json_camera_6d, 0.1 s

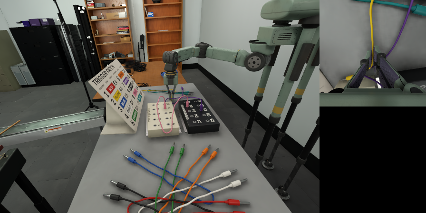R 75 -61 955, 6 87 49, 99 2 -15, 3. Base. Camera 447, -6 -87 -49
{"arm": {"position": [0.075, -0.061, 0.955], "rotation": [0.137, -0.496, 0.858, 0.989, 0.015, -0.150], "gripper": 0.003}, "base": [0.000, 0.000, 0.000]}

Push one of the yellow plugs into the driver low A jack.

{"arm": {"position": [0.070, -0.076, 0.958], "rotation": [0.223, -0.492, 0.841, 0.973, 0.058, -0.224], "gripper": 0.000}, "base": [0.000, 0.000, 0.000]}
